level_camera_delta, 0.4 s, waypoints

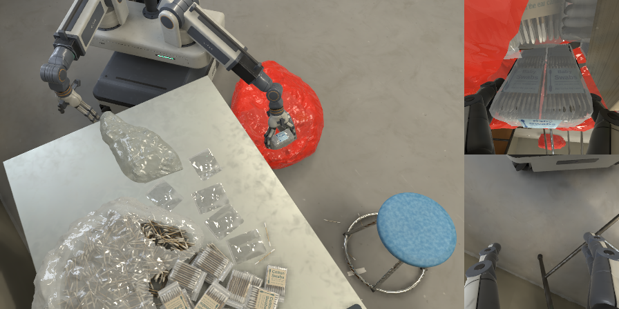R -609 1248 870, 0 100 0, 96 0 -27, 126, tips 0 -75 146, 12 74 147, -12 74 147. L 222 1472 881, 18 88 -45, 90 4 44, 112, tips 0 65 144, 12 -64 146, -12 -64 146. Camera 1597, 0 88 48, 100 0 0

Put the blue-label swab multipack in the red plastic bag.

R500500500 L499486501500500501497t500498501i500501500m500499500
